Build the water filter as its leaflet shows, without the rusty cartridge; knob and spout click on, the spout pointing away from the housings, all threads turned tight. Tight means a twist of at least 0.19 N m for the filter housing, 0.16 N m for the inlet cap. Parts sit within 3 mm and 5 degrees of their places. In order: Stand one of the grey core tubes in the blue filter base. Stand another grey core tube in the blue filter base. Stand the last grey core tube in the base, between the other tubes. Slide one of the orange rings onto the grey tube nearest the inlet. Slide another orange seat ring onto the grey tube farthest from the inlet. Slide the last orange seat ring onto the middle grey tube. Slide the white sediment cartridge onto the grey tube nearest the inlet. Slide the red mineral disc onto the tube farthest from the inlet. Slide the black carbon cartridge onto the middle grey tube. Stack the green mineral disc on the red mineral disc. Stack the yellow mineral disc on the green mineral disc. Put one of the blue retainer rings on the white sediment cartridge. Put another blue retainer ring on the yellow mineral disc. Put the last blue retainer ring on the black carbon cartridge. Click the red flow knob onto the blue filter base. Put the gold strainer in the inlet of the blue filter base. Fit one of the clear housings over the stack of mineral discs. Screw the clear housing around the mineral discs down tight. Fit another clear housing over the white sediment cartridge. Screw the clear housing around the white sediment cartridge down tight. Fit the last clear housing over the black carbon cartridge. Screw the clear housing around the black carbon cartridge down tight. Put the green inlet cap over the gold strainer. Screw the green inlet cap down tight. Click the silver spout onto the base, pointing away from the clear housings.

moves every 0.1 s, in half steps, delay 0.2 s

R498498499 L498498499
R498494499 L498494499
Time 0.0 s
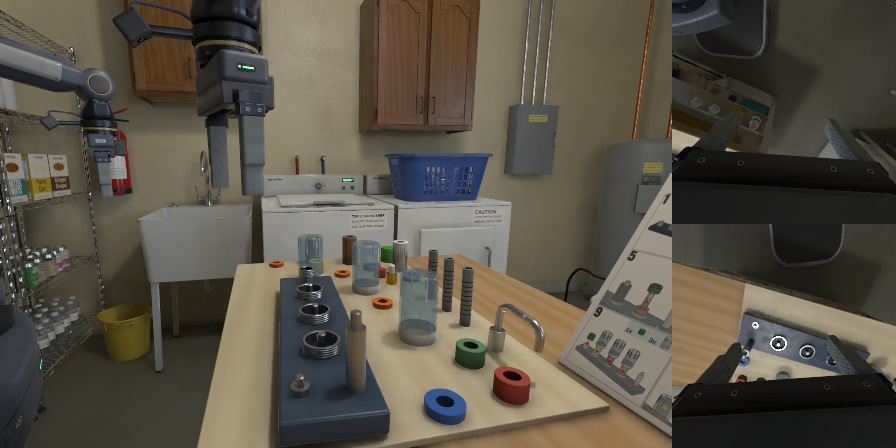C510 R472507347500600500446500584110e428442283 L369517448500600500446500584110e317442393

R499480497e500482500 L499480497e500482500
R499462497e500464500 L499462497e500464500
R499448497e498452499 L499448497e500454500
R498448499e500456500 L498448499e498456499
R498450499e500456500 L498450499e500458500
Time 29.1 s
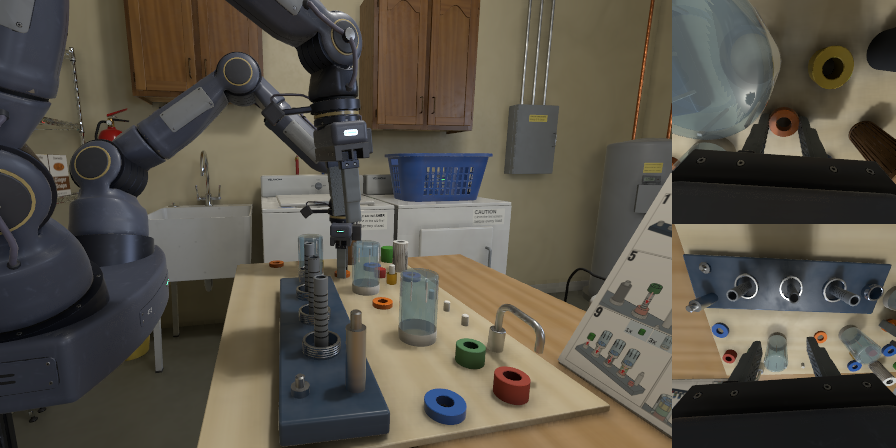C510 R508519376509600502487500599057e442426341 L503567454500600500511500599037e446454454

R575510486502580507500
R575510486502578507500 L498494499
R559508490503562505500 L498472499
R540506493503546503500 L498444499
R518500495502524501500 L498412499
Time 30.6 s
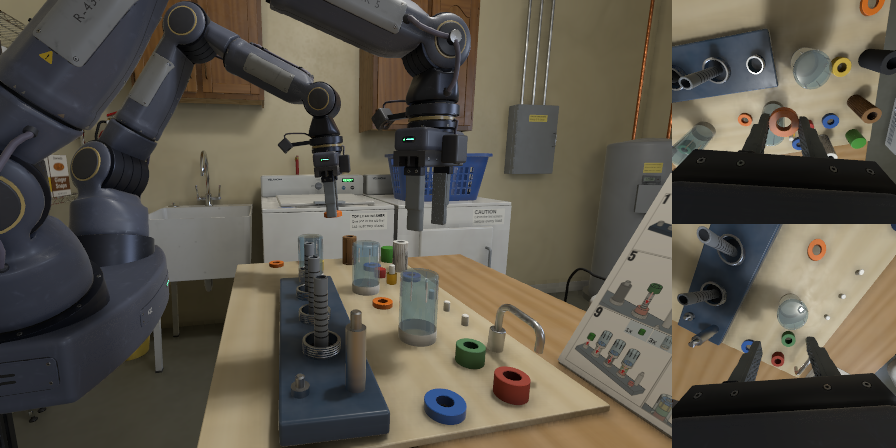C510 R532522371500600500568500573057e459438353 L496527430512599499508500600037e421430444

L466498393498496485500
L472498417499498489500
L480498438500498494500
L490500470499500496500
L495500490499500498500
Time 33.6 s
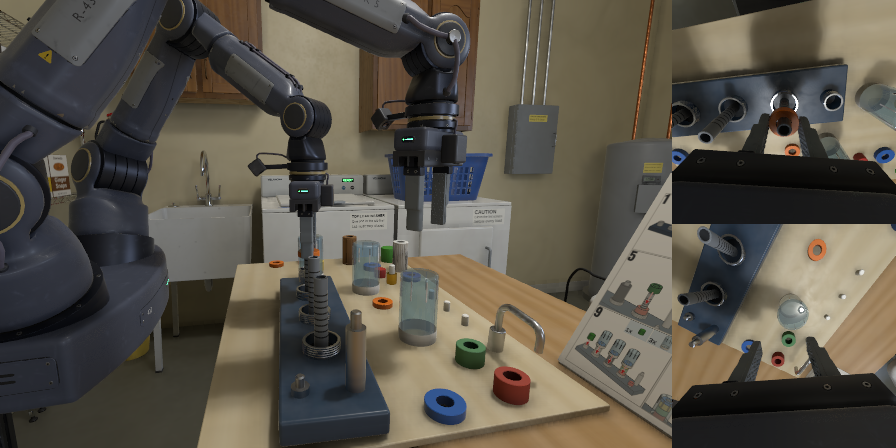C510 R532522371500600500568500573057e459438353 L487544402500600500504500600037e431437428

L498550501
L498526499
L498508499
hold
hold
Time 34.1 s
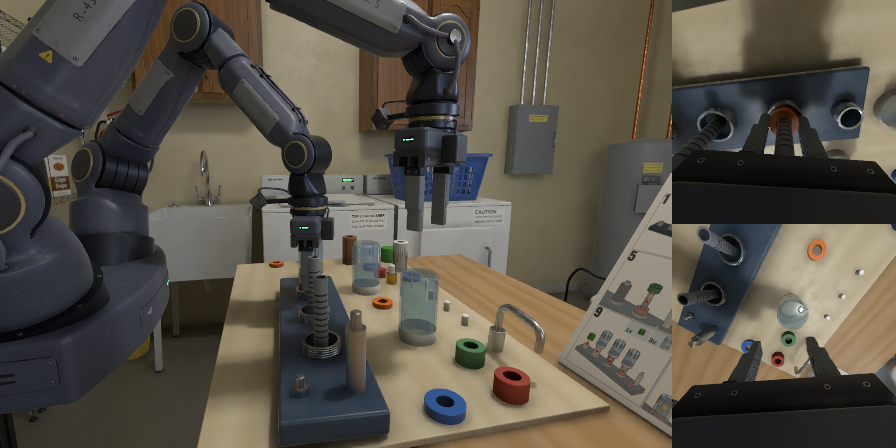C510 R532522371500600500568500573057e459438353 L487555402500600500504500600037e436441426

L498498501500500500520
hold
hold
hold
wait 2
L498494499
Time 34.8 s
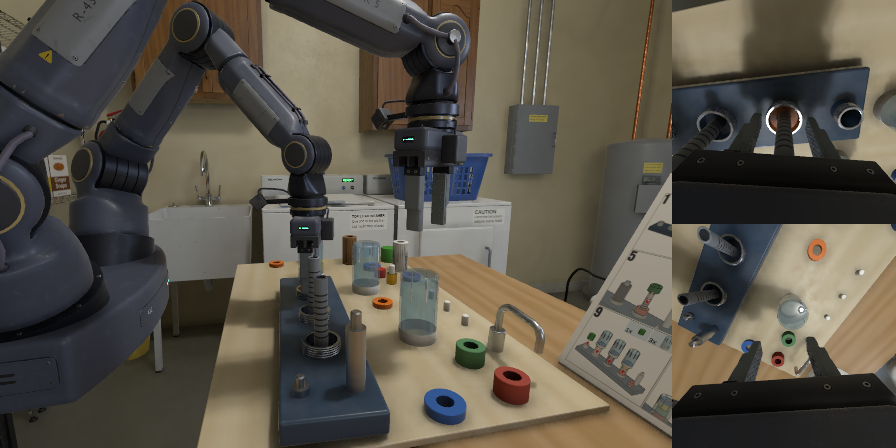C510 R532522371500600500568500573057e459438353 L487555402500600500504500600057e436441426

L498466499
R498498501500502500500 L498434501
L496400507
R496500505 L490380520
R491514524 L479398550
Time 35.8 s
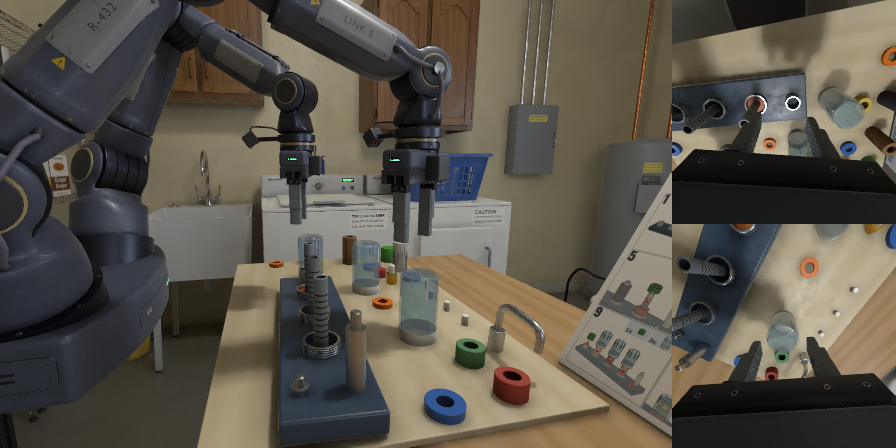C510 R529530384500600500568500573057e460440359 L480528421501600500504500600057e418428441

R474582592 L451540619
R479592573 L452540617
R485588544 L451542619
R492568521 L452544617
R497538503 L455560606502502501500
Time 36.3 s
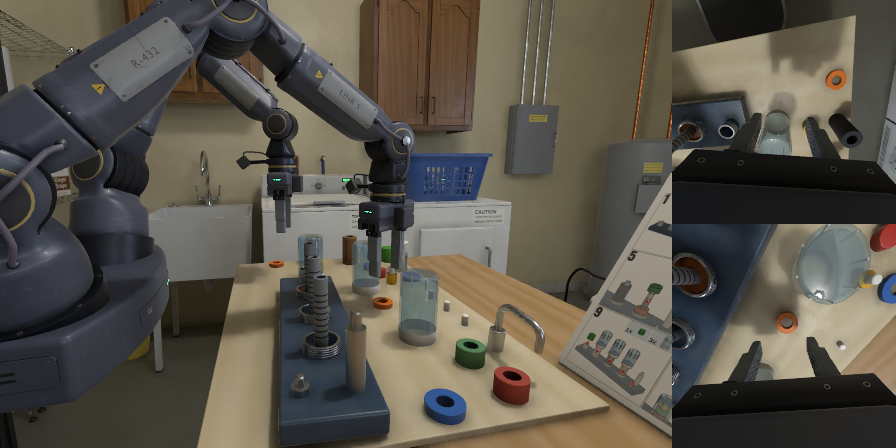C510 R522554408500600499568501573057e464453377 L467540456500600499504501600057e409427458

L462574589
L475578557
R499498498 L488566526
L496536505
L498512499
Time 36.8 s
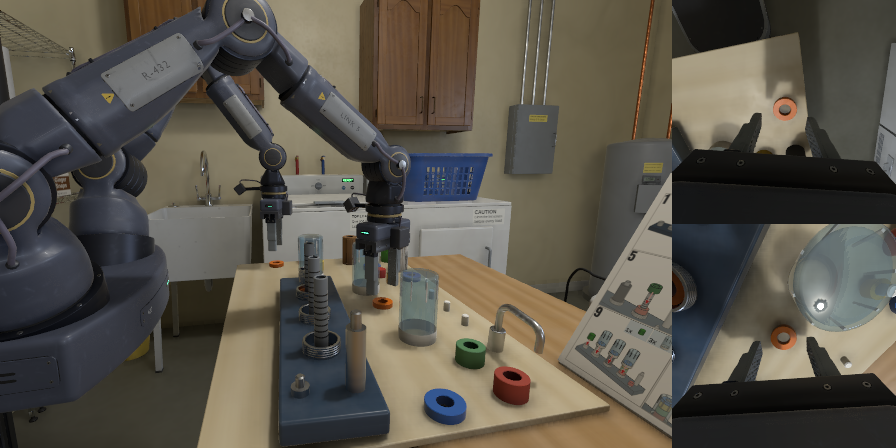C510 R522559409500600500568500573057e465455378 L459558475500600500505500600057e416434467

hold
L499498498
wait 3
R499500498 L501496496
hold
hold
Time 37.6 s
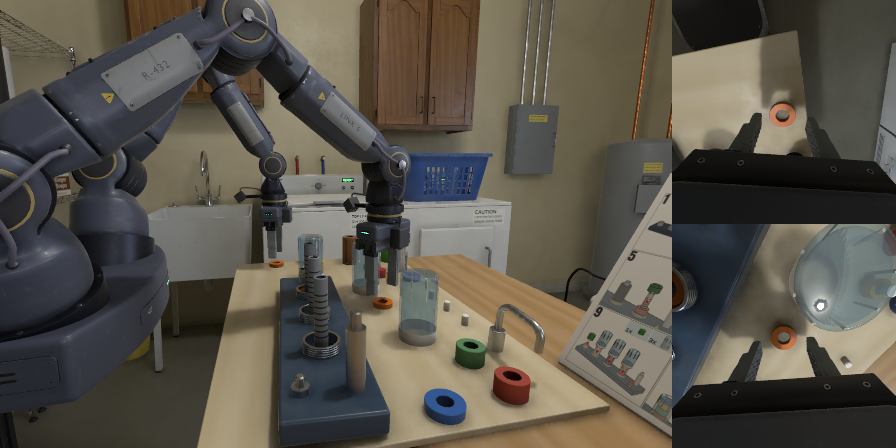C510 R522559409500600500568500573057e465455378 L459560476500600500505500600057e418434467

R499498498
hold
R501506498
R501522498
R499534498
R499534498
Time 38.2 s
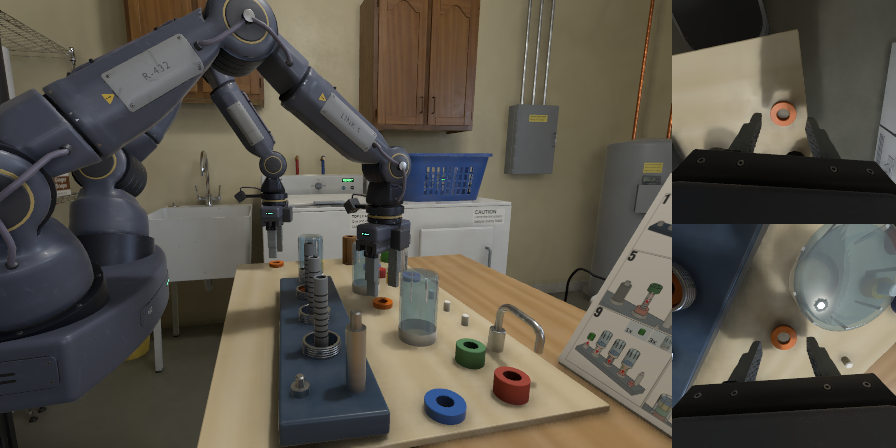C510 R522561409500600500568500573057e466456379 L459559475500600500505500600057e418434467

R499524498
hold
hold
R498498499
hold
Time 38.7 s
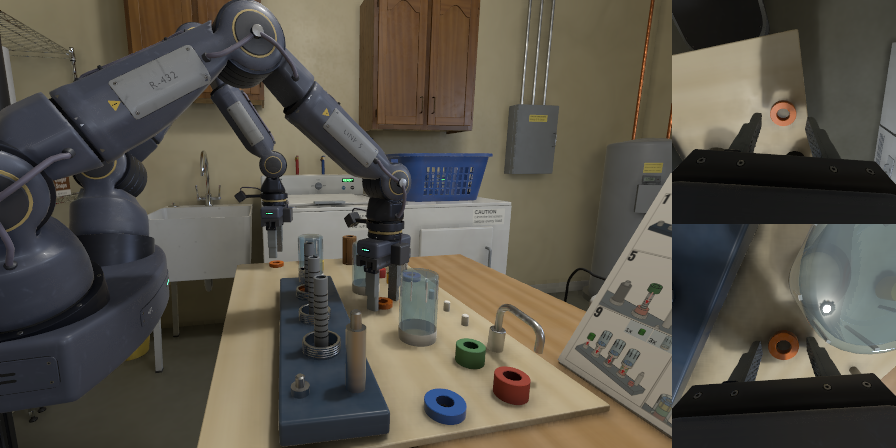C510 R522566409500600500568500573057e467459380 L459559475500600500505500600057e418434467

R499498498500500500460
R499498498500500500460
R499498498500500500460
hold
R498498499500500500460
R498498499500500500460
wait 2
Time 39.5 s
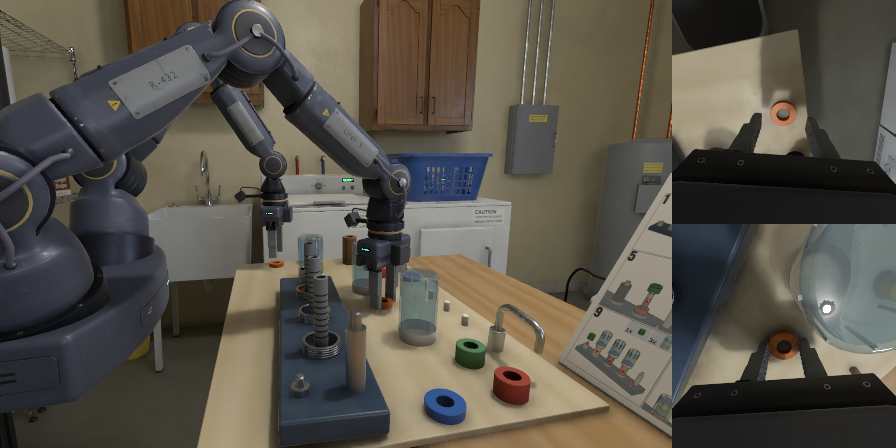C510 R522566409500600500568500573037e467459380 L459559475500600500505500600057e418434467

R499484498
R497454495
R493420488499498498500
R485396471497494497500
R475392449495490495500e448424462
R465406426493484494500e441422452
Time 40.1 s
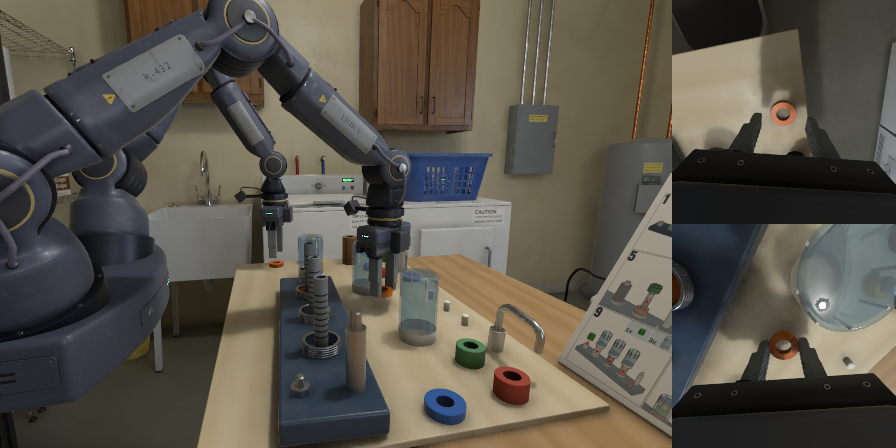C510 R521555407501600499567500574037e462450376 L459559475500600500505500600057e418434467

R455428408492480491500
R451448396493478490500
R446460391491476489500
R446466391491476489500
R446468391491476487500
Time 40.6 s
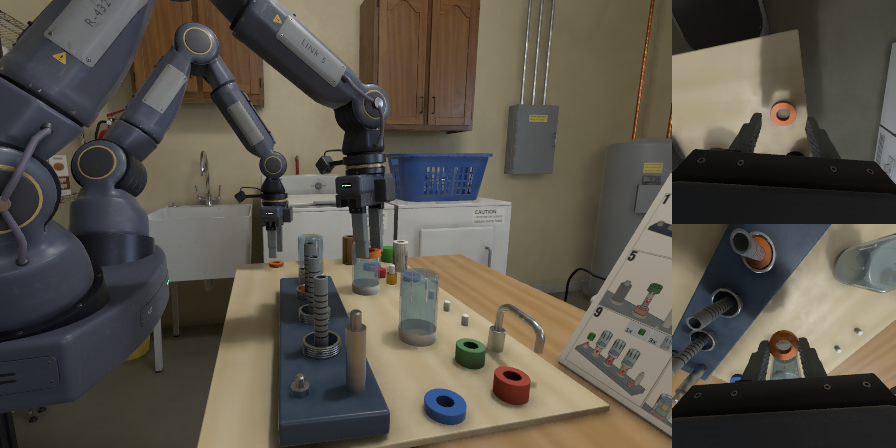C510 R511535386509599495554499584037e445430359 L459559475500600500505500600057e418434467

R446470389493476488500
R451472401493478488500
R464478423495484490500
R476486452495490495500
R490494478
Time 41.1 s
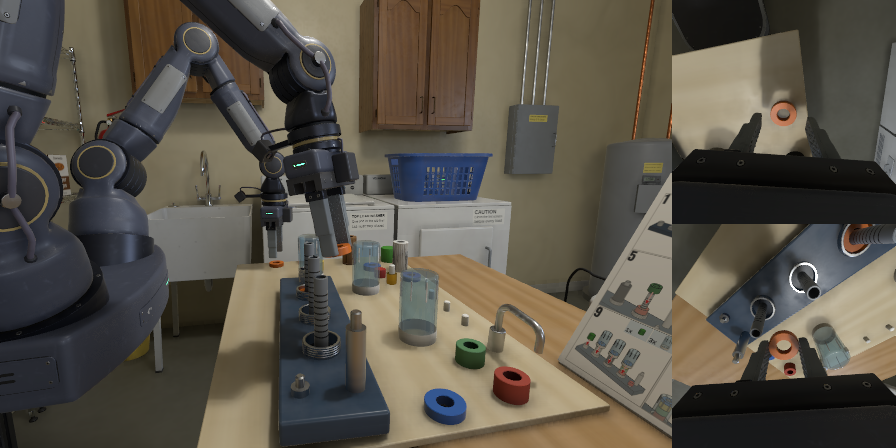C510 R498527359522597492535499594037e428422336 L459559475500600500505500600057e418435467

hold
R498500499500500500500
hold
hold
hold
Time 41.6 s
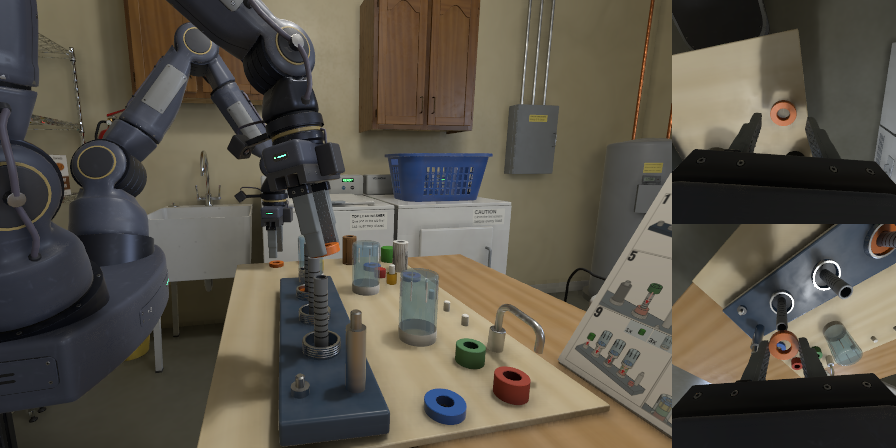C510 R496526355523597491533501594037e427421333 L459559475500600500505500600057e418435467

R489516501
R483534501
R485536500
R494524498
R503512497
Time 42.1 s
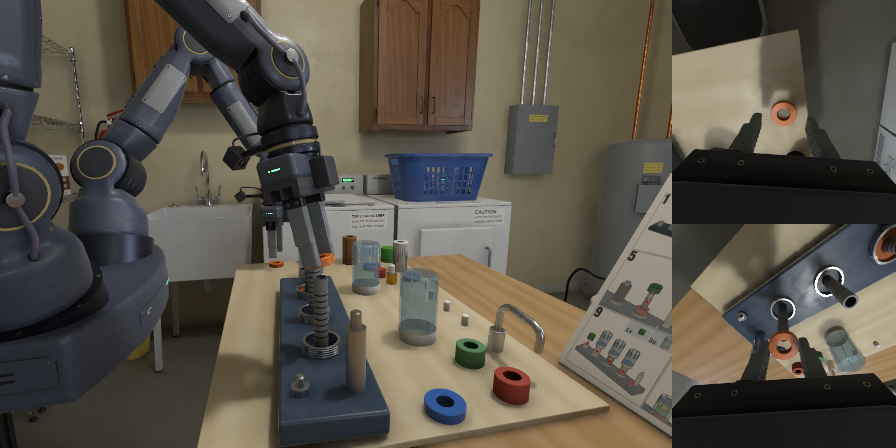C510 R494532355523597491533500594037e428422336 L459559475500600500505500600057e418435467

R505506495501500502500
R505504497506500514500
R501506498509500527500
R498506499512500532500
R496506501511500528500
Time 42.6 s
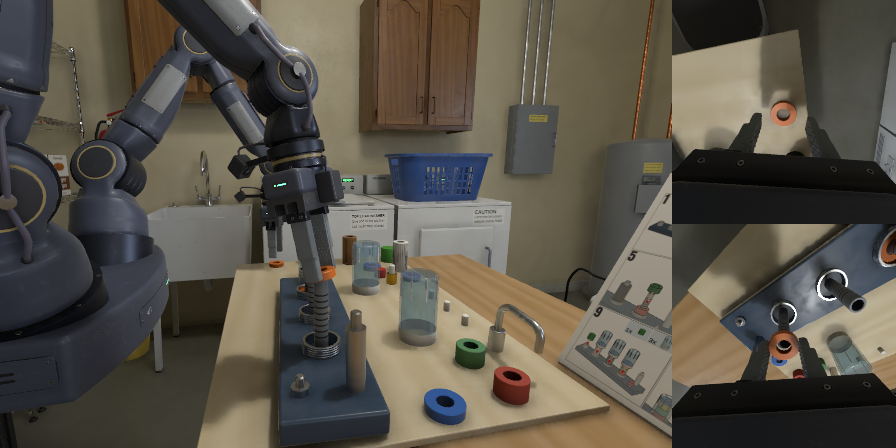C510 R495534355514599495533501594037e434423337 L459559475500600500505500600057e418435467

R496502501508500517500
hold
hold
hold
R498520499
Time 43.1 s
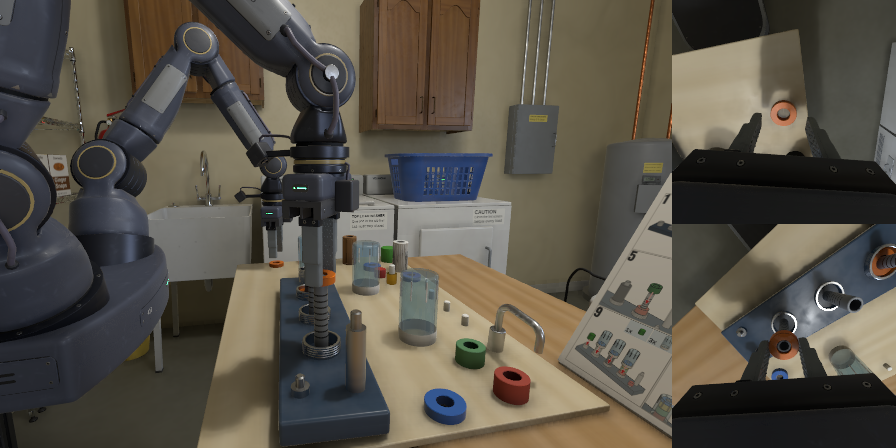C510 R495535355500600500533500595037e439425336 L459559475500600500505500600057e418434467

R498544499
R498568499
R499576498
R499566498
R498550499
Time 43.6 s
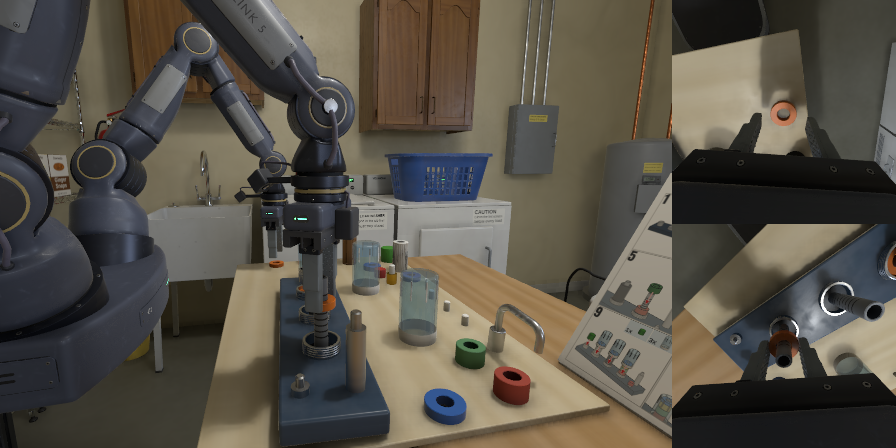C510 R495548355500600500533500594037e447429341 L459559475500600500505500600057e418435467

R498524499
R498506499
hold
hold
hold
R498500499500500500520 L498514499
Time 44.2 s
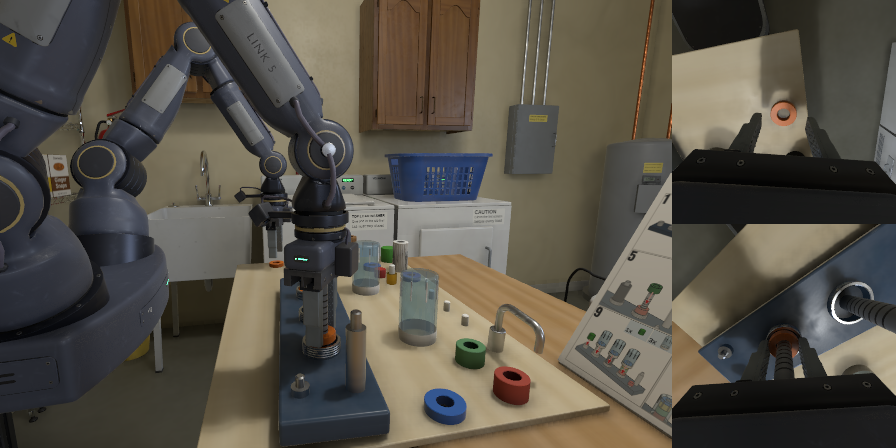C510 R495555355500600500533500594037e452431344 L459559475500600500505500600057e418434467

L501528498
L501534498
L501528498
R499498498 L498518499
hold
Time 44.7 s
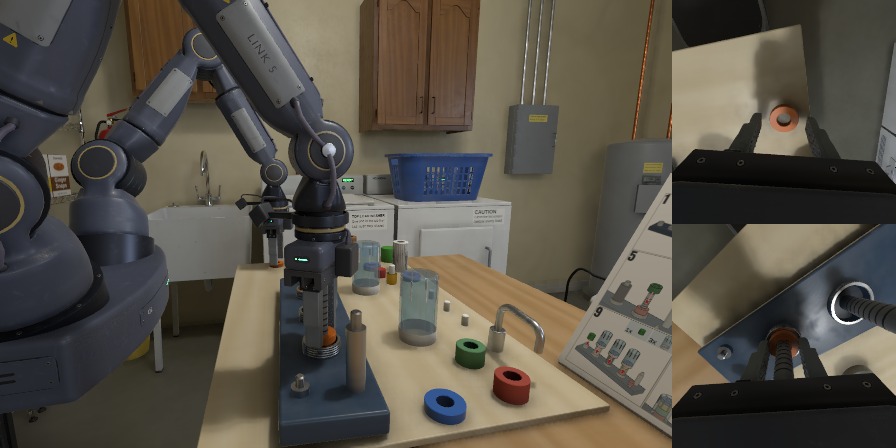C510 R495555355500600500533500594053e452431344 L460566475500600500505500600057e423438468

hold
hold
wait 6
R498468499 L498498499500500500460
R503436497 L498500499500500500460
R519406491 L496498499500500500460
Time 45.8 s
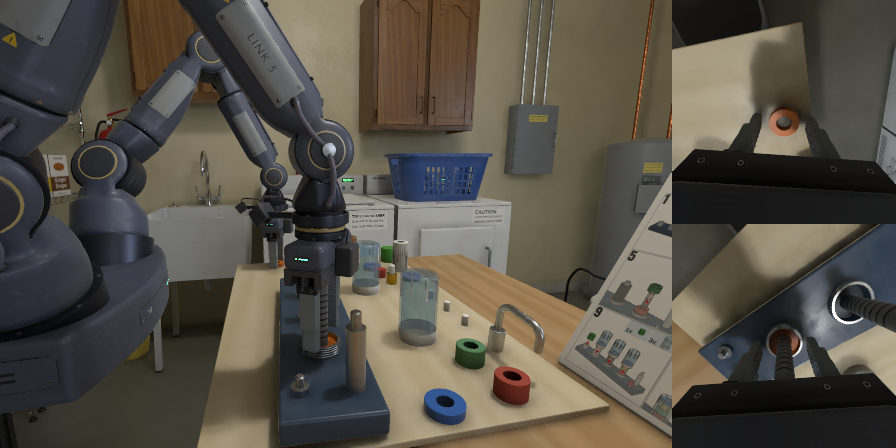C510 R495553355500600500533500594057e450430343 L460566475500600500505500600057e423438468

R539396480500496500500
R568406465500494500500
R588426454500492500500 L500500500500500500460
R600444449499490502500 L500500500500500500490
R602454450500490500500 L500500500500500500490
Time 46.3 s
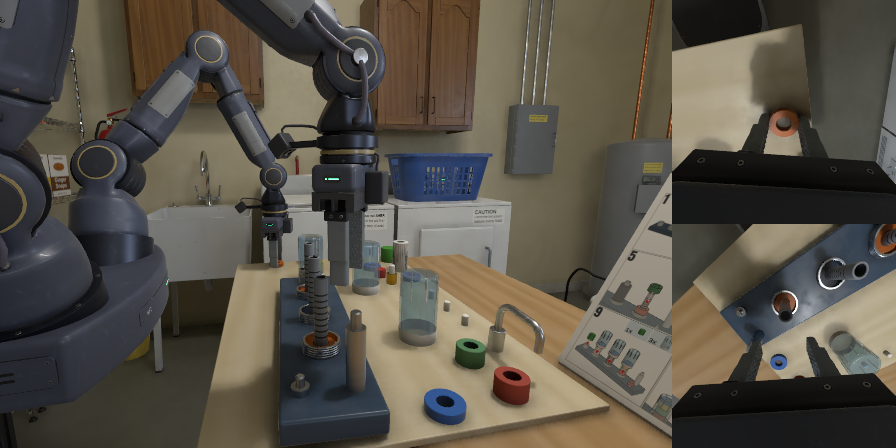C510 R508530349500600500529500596057e444427336 L459566475500600500505500600037e423438468

R587464458500492500500 L498500499500500500490
R561474468500494500500
R530486484
L498494499
R500498500 L498468499
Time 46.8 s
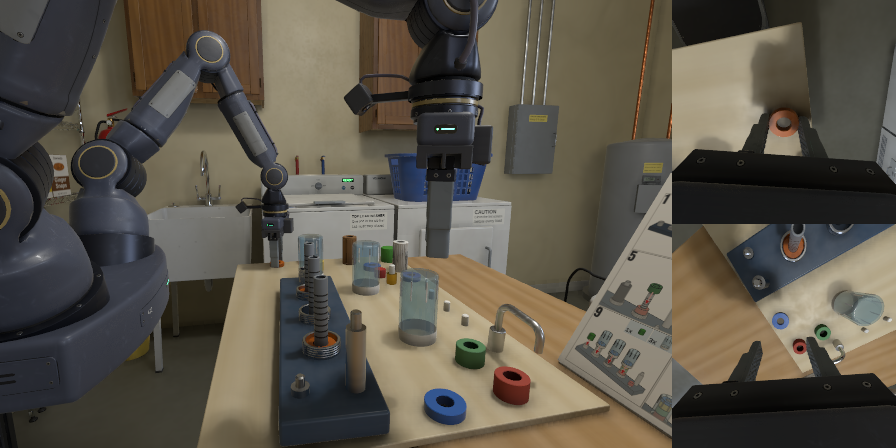C510 R528521339499600500523500597057e455433336 L460566475500600500505500600037e423438468

L499436498
L500402492
L504382480499500498500
L513382454499502496500
L523402426499504496500
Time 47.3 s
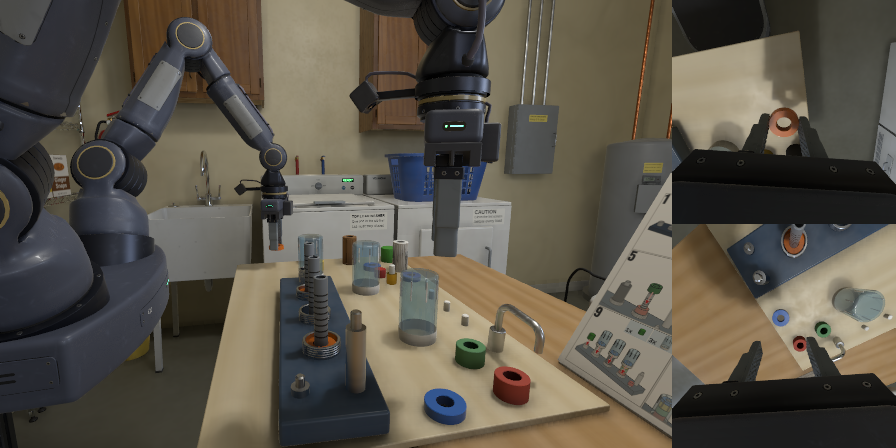C510 R528521339500600500523500597057e455433336 L460548473501600500505500600037e409430465

L534432397500506494500
L538458382498506493500
L540478374498506491500
L540486374498506491500e530496452
L541490370499506489500
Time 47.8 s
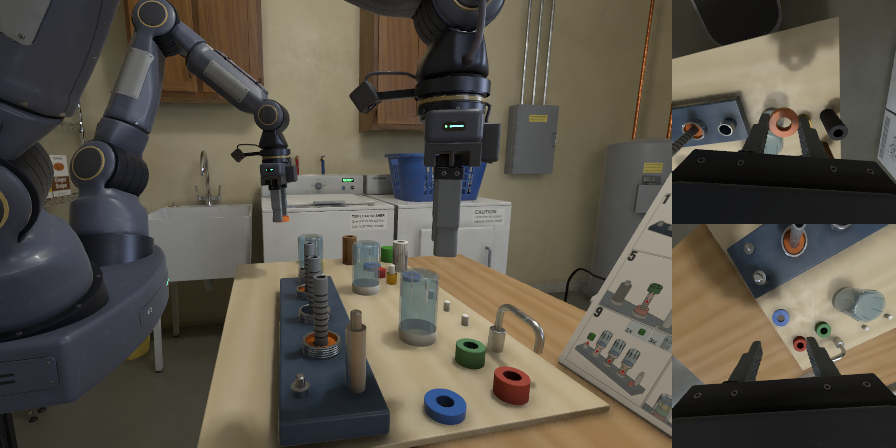C510 R528521339500600500523500597057e455433336 L469532448507600499510500600037e403425457

L541490372499506489500
L540490374496506491500
L538488374496508491500
L540488374497508489500
L541488372499506489500
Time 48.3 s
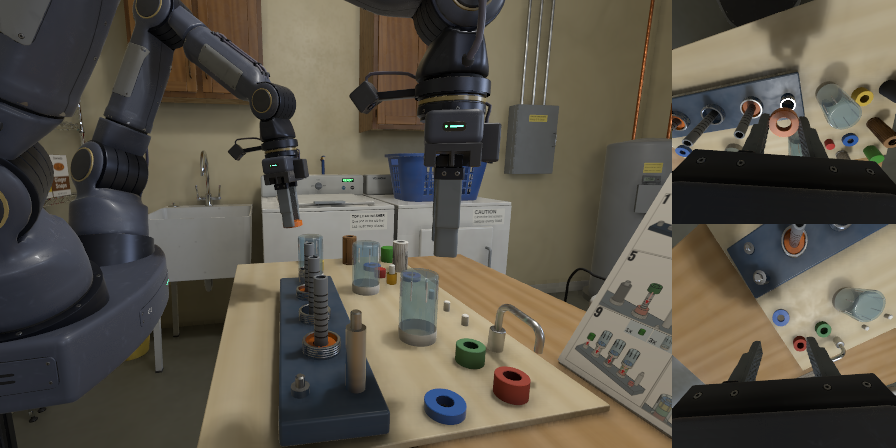C510 R528521339500600500523500597057e455433336 L480529415515599498515500599037e413426442

L541488372496506491500
L537488377496506491500
L531490401498506491500
L523494427498504493500
L510496463
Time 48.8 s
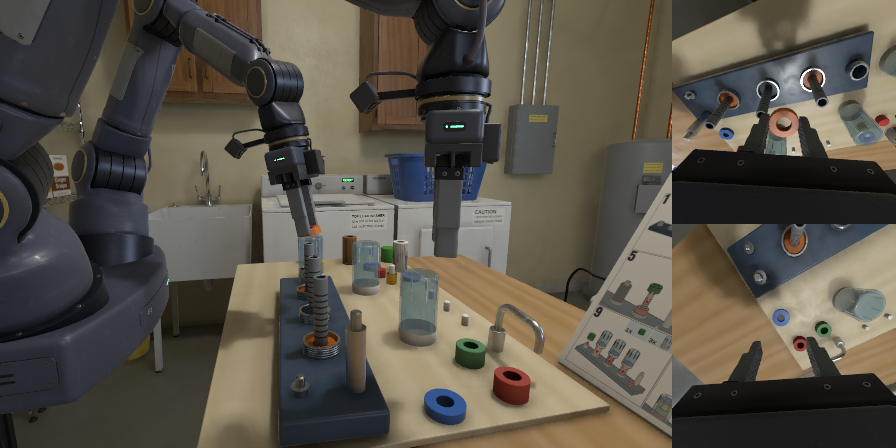C510 R528521339500600500523500597057e455433336 L490527383522597495521500598037e421430425

hold
hold
hold
hold
hold
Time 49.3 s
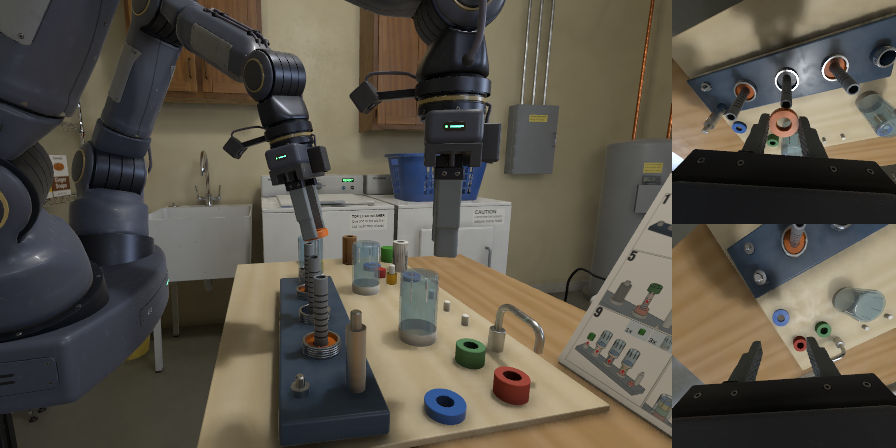C510 R528521339500600500523500597057e455433336 L492526378524597494521501598037e422431422

R497498503
R496498505 L497498503
hold
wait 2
L490520505
L485538508
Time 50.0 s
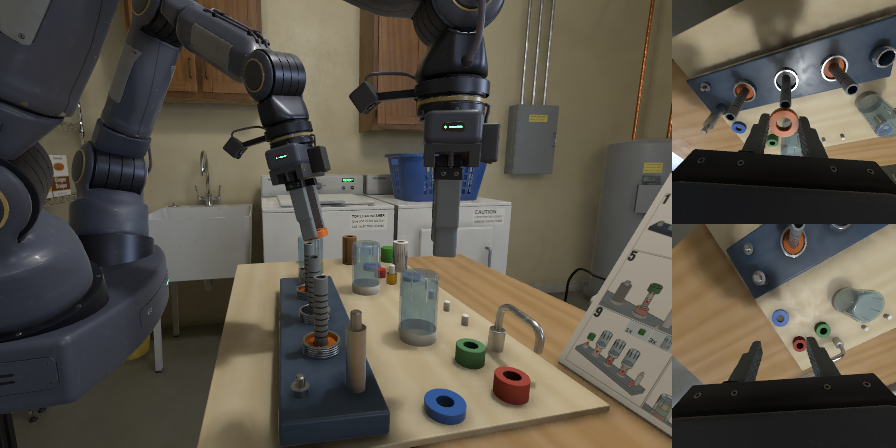C510 R528521339500600500523500597057e455433336 L492526378524597494521501598037e422431422

L488538505
L495526503
L502512501
L506506500501500502500
L504504499504500514500
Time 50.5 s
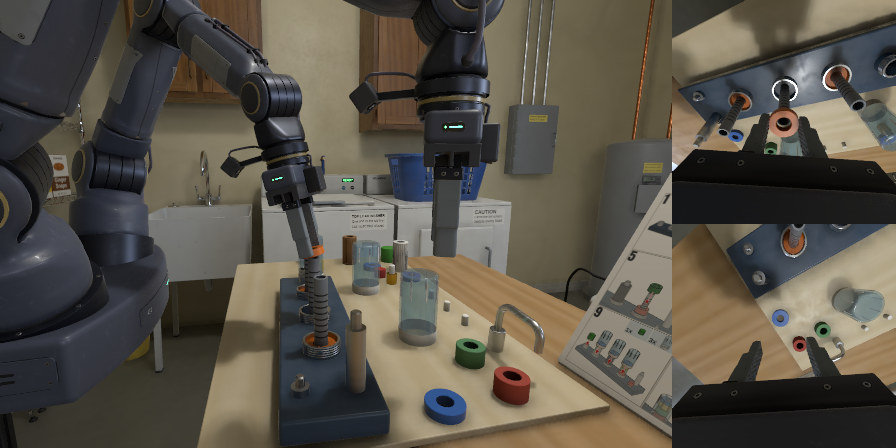C510 R528521339500600500523500597057e455433336 L491534379524597494521500598037e424433421

L498506499507500527500
R498498501 L496504501507500533500
L495504503506502531500
L495504503503502518500
L496502501500500506500
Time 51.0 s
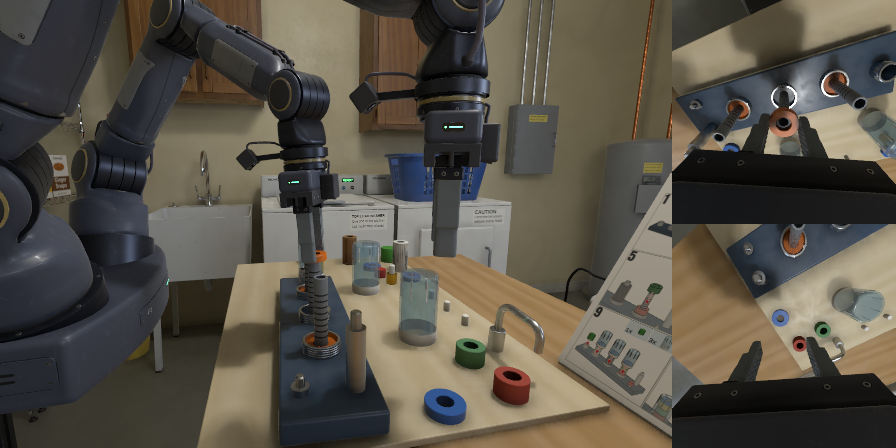C510 R528521339500600500523500597057e455433336 L491535379503600500521500598037e433439419

hold
hold
L498520501
L498544501
L498566501
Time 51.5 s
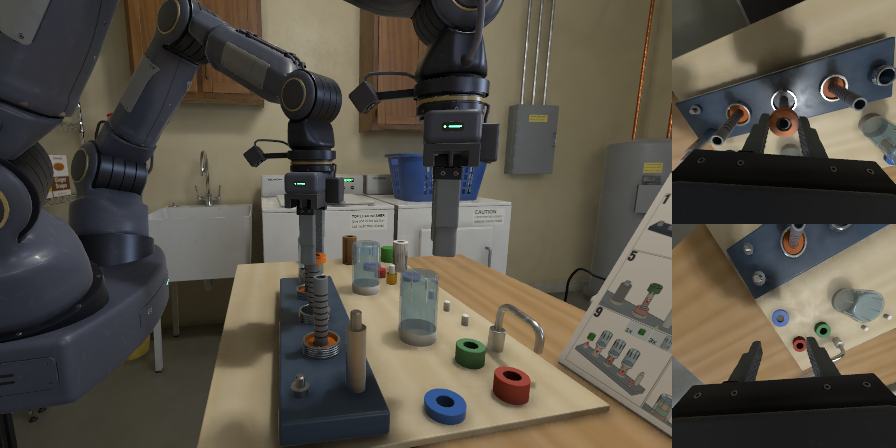C510 R528521339500600500523500597057e455433336 L491537379500600500522500598037e434441419

L499572502
L498568501
L498550501
L498524501
L498506501
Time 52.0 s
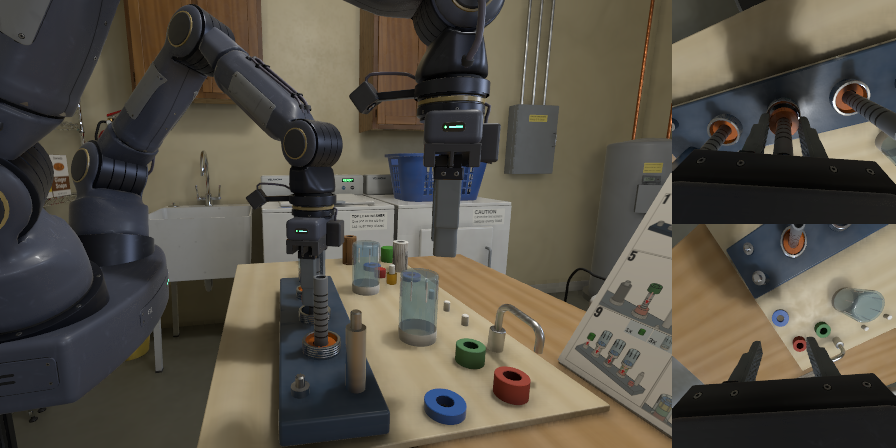C510 R528521339500600500523500597057e455433336 L491554379500600500521500598037e440447415

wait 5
L498498499
hold
hold
L498498501
L498498501500500500521
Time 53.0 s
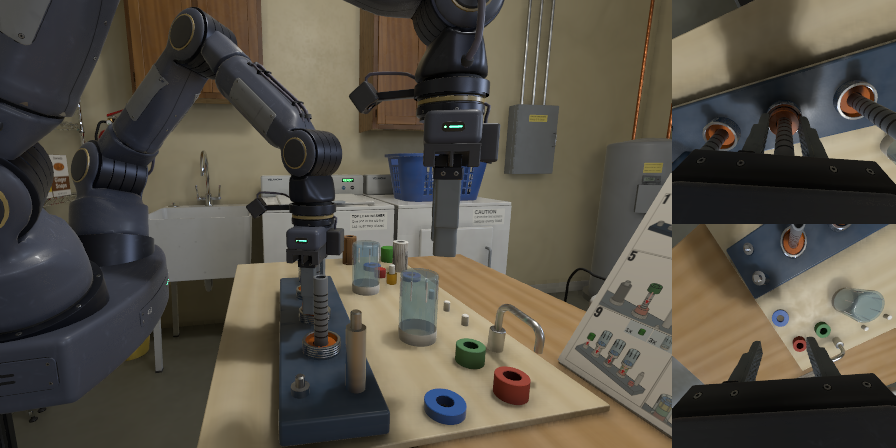C510 R528521339500600500523500597057e455433336 L491555379500600500521500598037e441448415

hold
hold
hold
hold
hold
L498494501
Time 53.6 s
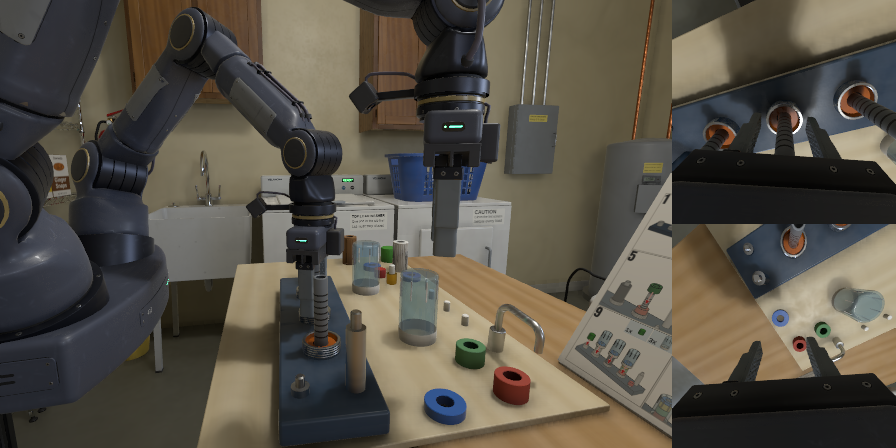C510 R528521339500600500523500597057e455433336 L491555379500600500521500598058e441448415

L498470501
L498440501
L501408504
L504390514
L517388534499498496500
L531410559500498494500
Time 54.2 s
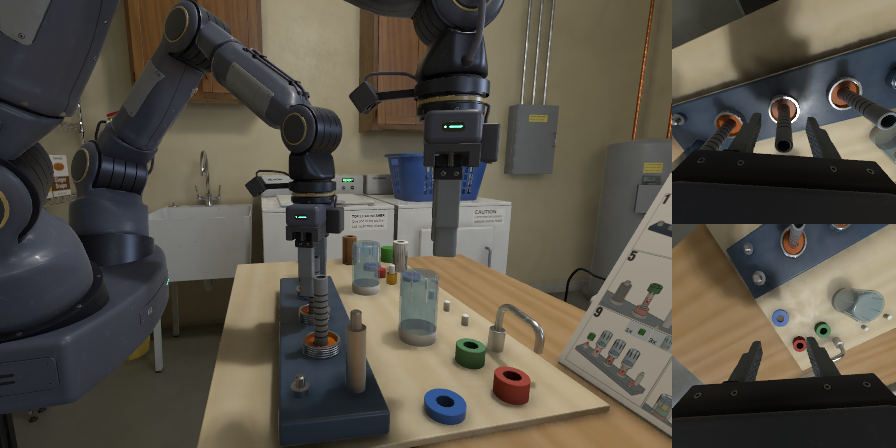C510 R528521339500600500523500597057e455433336 L491541379500600500521500598058e435441419

R498498501 L546442586498496491500
L554476601498494491500
L560500609498494491500
L560512609499496489500
L560518609499496489500
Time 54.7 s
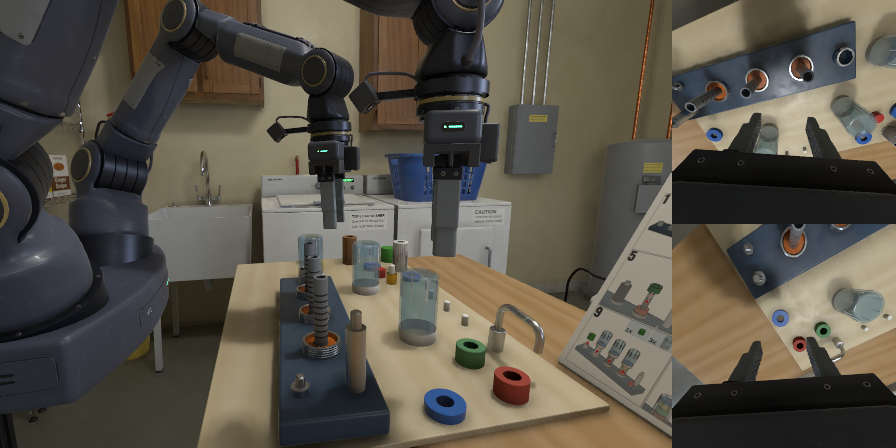C510 R528521339500600500523500597057e455433336 L502525398506600498518500598058e433438432

L559518606499494489500
L558518604499494489500
L559516606499496487500
L559516606499496487500
L559518606499494489500
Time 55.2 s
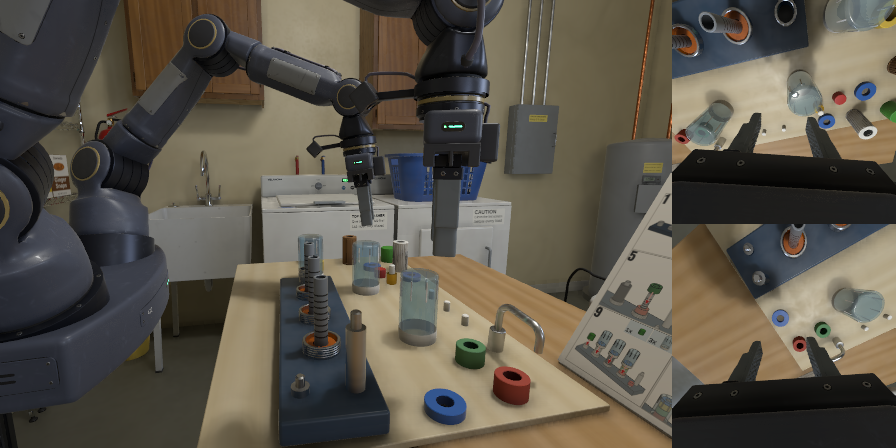C510 R528521339500600500523500597057e455433336 L519529426516599498514500599058e439443444

L560518609499494489500
L559518608499494489500
L556520601499496487500
L551524591499496489500
L533534559500496492500
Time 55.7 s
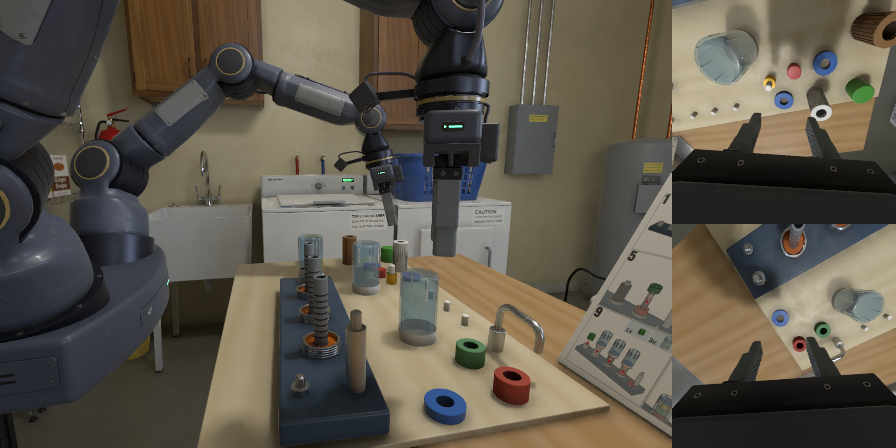C510 R528521339500600500523500597057e455433336 L535534454525597498509500600058e446454456

L518542532
L505528512
hold
hold
hold
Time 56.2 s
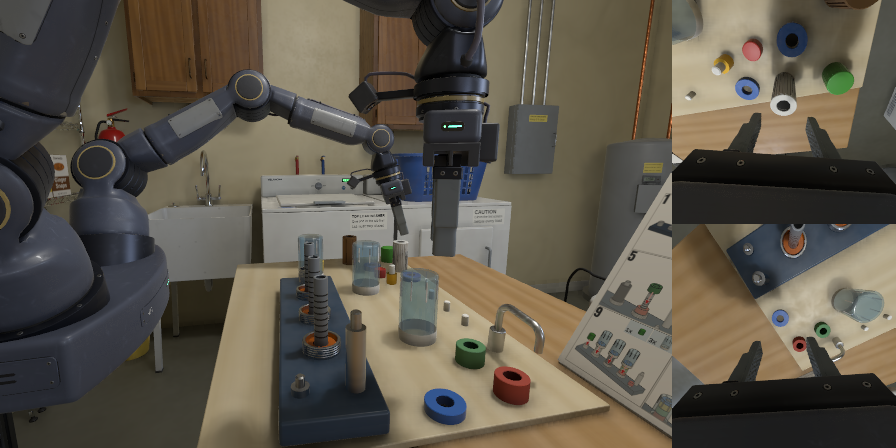C510 R528521339500600500523500597057e455433336 L542543466529596498507500600058e450462460

hold
hold
L497524497498500499500
L495550496
L494560498
L496552499
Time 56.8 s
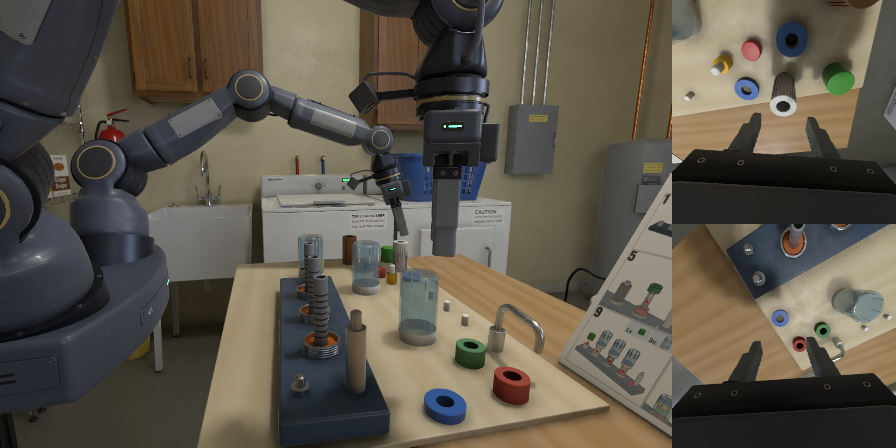C510 R528521339500600500523500597057e455433336 L541546465529596497507500600058e451463460

L496530499
hold
L498498501
hold
L498498499500500500460
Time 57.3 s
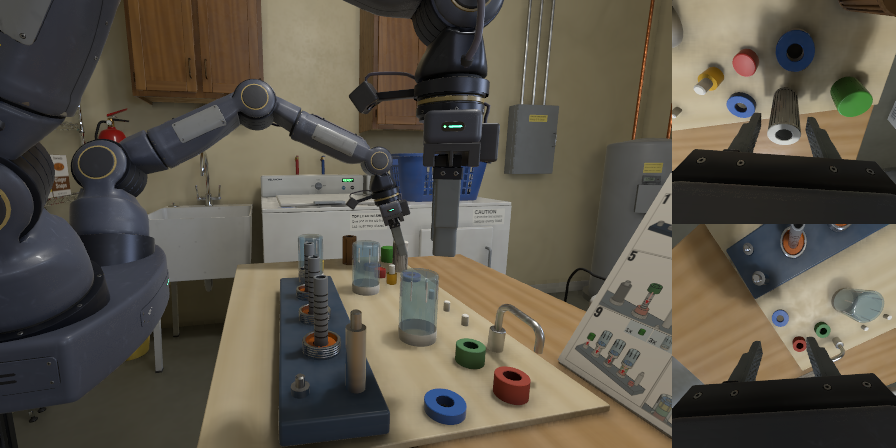C510 R528521339500600500523500597057e455433336 L541555465529596497507500600058e452466460

L498498499500500500460
L498498499500500500460
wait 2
L498498499501500498460
L498498499501500498490
L498498499500500500490
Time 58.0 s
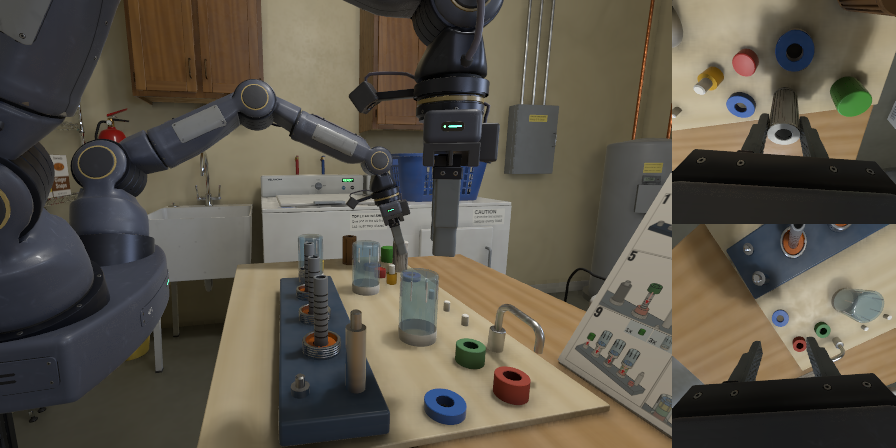C510 R528521339500600500523500597057e455433336 L541555465529596497507500600036e452466460

L498494499500500500490
L496468499
L496436499
L493402496
L485384487
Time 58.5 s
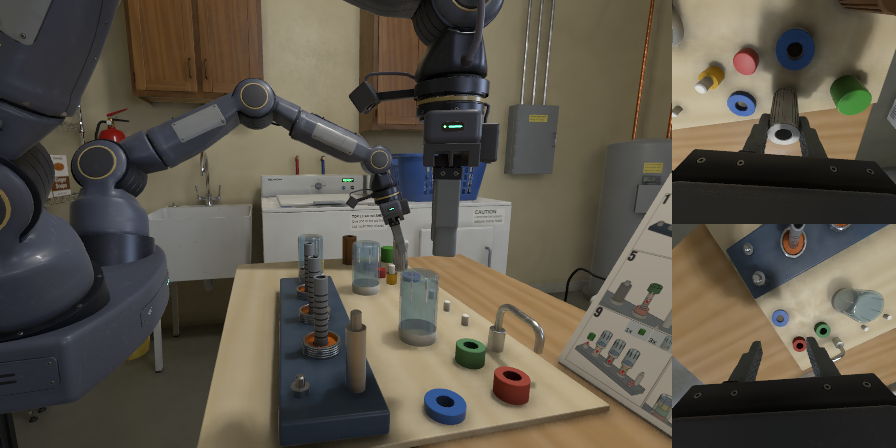C510 R528521339500600500523500597057e455433336 L541551465530595498507500600036e450463460

L470382466499500496500
L451396446500500494500
L432428426500500492500
L421454413498498491500
L416476407498498491500
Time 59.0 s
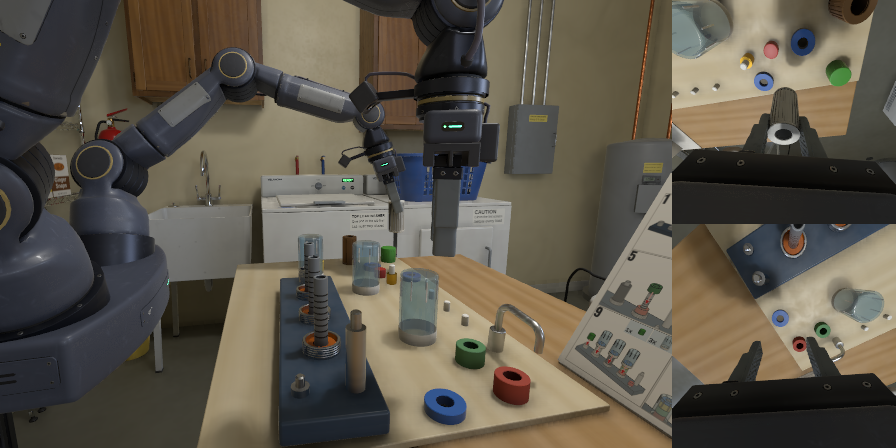C510 R528521339500600500523500597057e455433336 L534524457533594498507500600036e436444456

L413484402499498489500
L415488405501500490500
L413488402499500489500
L414488407498498491500
L414488407498498491500
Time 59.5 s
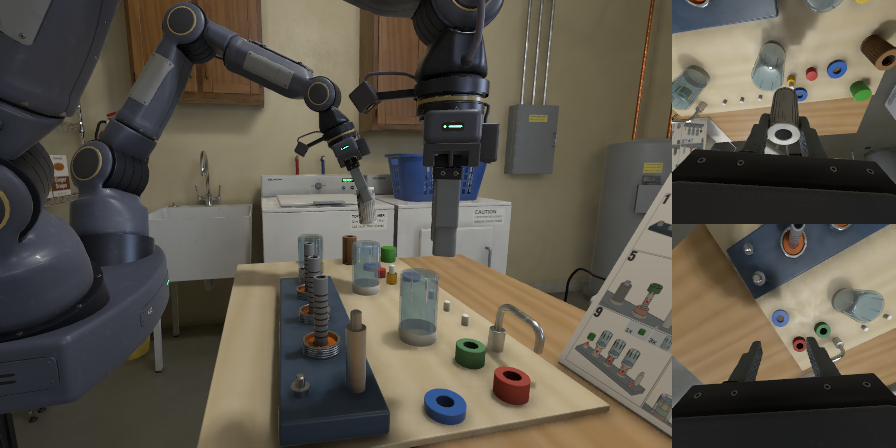C510 R528521339500600500523500597057e455433336 L512518432542591498506500600036e417428447

L415486405499498489500
L416488407499498489500
L434490427500500492500
L451492446500500494500
L473496471
